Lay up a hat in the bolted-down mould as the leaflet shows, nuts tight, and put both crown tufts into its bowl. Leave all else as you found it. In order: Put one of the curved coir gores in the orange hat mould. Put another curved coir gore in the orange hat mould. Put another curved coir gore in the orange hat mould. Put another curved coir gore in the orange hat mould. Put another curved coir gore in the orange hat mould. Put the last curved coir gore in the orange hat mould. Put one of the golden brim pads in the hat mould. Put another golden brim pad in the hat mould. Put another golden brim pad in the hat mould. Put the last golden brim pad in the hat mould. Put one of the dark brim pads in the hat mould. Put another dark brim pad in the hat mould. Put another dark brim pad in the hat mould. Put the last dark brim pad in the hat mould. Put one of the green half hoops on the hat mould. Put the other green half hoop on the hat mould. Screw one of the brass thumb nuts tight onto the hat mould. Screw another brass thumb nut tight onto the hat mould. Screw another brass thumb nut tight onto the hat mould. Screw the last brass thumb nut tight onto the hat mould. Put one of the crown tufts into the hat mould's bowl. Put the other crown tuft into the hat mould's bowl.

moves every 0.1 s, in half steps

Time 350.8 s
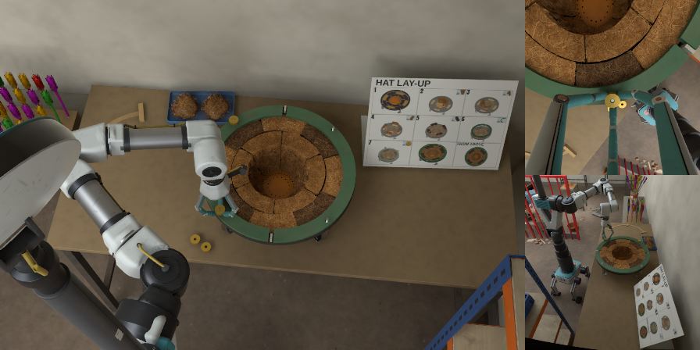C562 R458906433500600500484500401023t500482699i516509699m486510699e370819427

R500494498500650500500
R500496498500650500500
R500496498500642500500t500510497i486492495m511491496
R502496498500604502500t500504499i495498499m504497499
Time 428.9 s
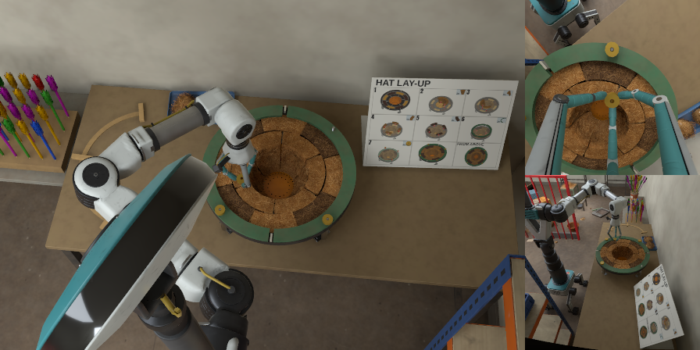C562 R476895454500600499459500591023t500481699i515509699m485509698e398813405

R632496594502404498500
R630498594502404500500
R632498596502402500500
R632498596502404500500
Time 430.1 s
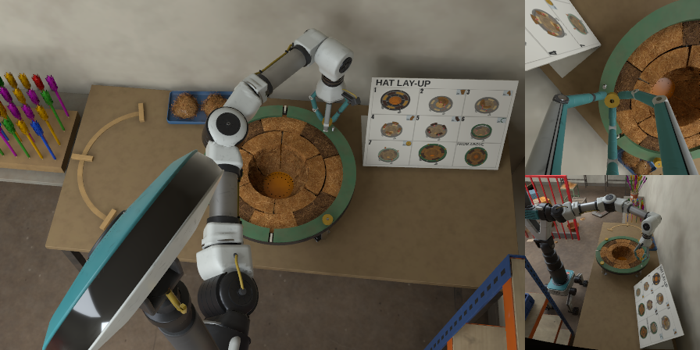C562 R536895501500600498408499462023t500481699i515509699m484509698e467818441

R525496516504480498500
R515496509504488500500
hold
R504496500
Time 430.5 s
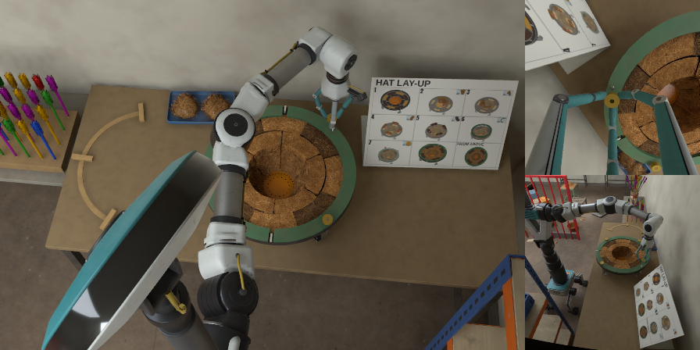C562 R539895503500600500411500455023t500481699i515509699m485509698e472820442

hold
hold
hold
R505508494
R509520489500500498500
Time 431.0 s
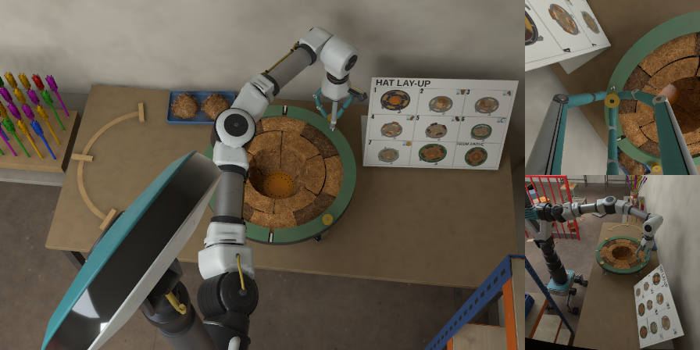C562 R539896503500600500411500455023t500481699i515509699m484509698e472820442

R511530487
R511530487
R507526489
R505520492
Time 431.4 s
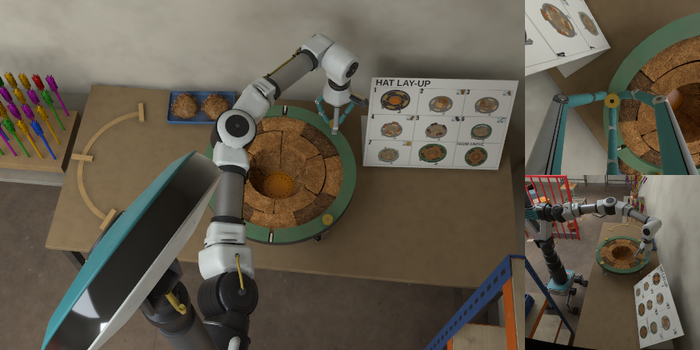C562 R541901501501600500411500455023t500481699i515509699m485509698e472821442

R502516496
R502512496
R500512496
R500512496500508500500
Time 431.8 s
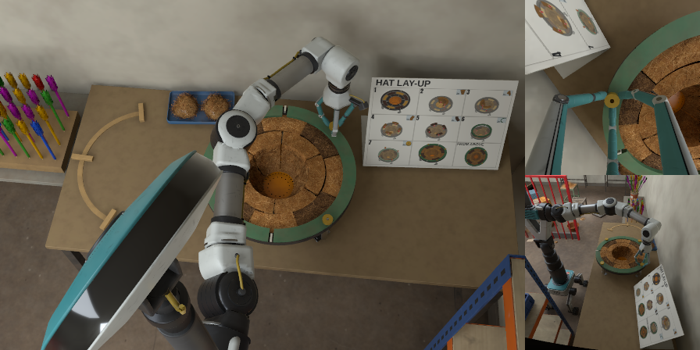C562 R541904501501600500410500455023t500481699i515509699m484509698e472822442

R502508496500548500500i490491496
R502504496500594500500
R502500496500628500500e518510501
R502498496502644500500
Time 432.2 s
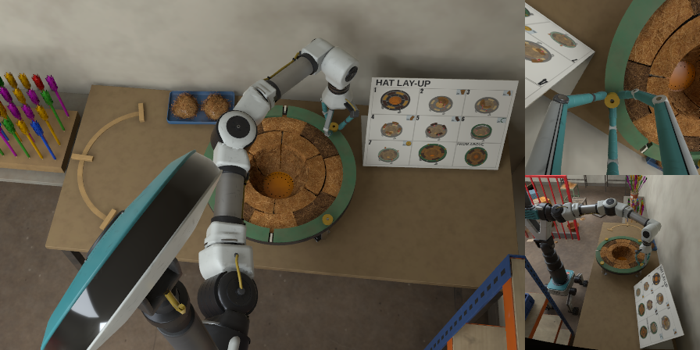C562 R541905502501600500400501507023t500481699i516508699m485510698e472823442

R502498496502648500500
R502498496500650500500
R502498496500648500500
R502498494500648500500i489493496m510491496
